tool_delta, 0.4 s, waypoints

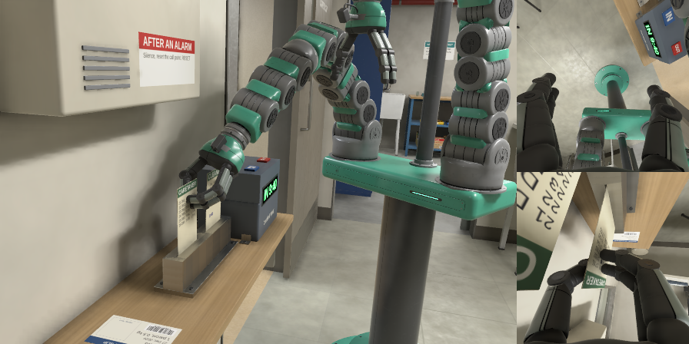R -120 251 784, -48 68 -55, 85 22 -47, 0, tips 0 -10 146, 12 4 140, -12 4 140. L 221 8 953, 0 100 0, -60 0 80, 126, tips 0 75 145, 12 -74 147, -12 -74 147. Camera 1165, 1 24 97, 100 -4 0

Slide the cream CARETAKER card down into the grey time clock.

R494498494500500500501t500510496i500492496m500492496 L500500500
